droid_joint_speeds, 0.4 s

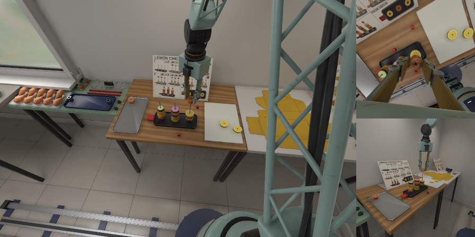R joints -18 30 116 0 34 55, 662 210 225, 0 0 -100, -59 -81 0, 46. Torso joints 163. Camera 55 218 786, 62 7 -78, 11 -99 0

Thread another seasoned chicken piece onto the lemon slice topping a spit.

[0.00, 0.03, 0.02, 0.00, -0.05, 0.00, 0.77, 0.000]
